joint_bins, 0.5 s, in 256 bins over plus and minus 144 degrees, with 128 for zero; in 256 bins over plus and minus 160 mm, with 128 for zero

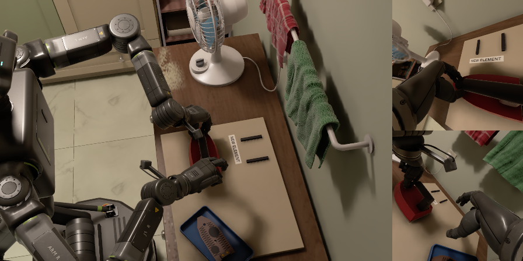R joints 86 63 -91 121 40 -38 53, 512 -170 158, 34 18 -92, 82 43 38, 80, tips 15 -1 125, 24 94 125, 6 94 125, -10 40 66, -22 39 59. L joints 93 14 -103 93 57 -93 117, 520 47 76, -1 0 -100, -82 -58 0, 22, tips 16 -28 124, 24 -64 125, 6 -65 125, -10 -40 62, -21 -39 56. Torso joints 285. Camera 422 -836 1343, 6 58 -82, 98 -19 -6

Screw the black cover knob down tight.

128 128 128 128 128 128 128 211 128 128 128 128 128 128 128 128 128 128 128 128 128 128 128 131 141 124 134 130 164 81 13 128 126 127 128 130 127 128 130 128 128 127 126 128 127 126 128
